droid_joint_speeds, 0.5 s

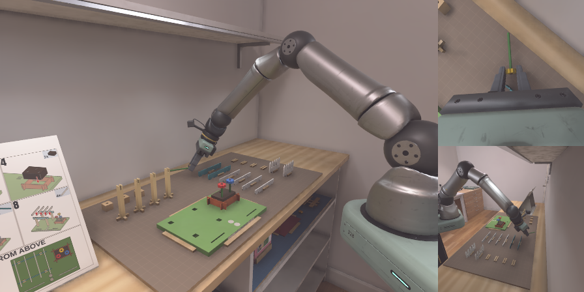R joints 65 51 10 83 34 33 -84, 477 -516 849, 52 -2 -85, -4 -100 0, 20. Torso joints 501. Base. Camera 521 447 1202, -15 -95 -27, -99 15 0

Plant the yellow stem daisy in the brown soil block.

[-0.61, -0.26, -0.58, 0.07, -0.50, 0.43, 0.76, 0.82, 0.000, 0.000, 0.000, 0.000]
